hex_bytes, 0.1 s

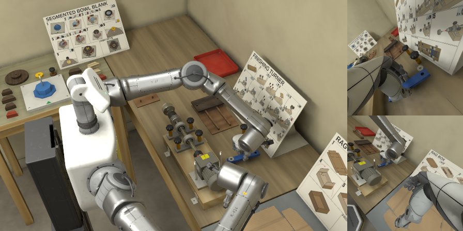R 103 1245 968, -24 97 6, 75 14 65, 89, tips 10 -2 134, 25 104 136, 6 104 135, -12 104 131. L 174 1461 1352, 0 100 3, 25 3 -97, 19, tips 15 -32 134, 25 -67 135, 6 -66 135, -11 -47 61. Base. Camera 1492, -6 66 74, 100 9 0

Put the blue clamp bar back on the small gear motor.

80080080080080080023F800800800800800800800800800800800800800800800800800800F527EC7FD7FB800800800800800800800800800800800800
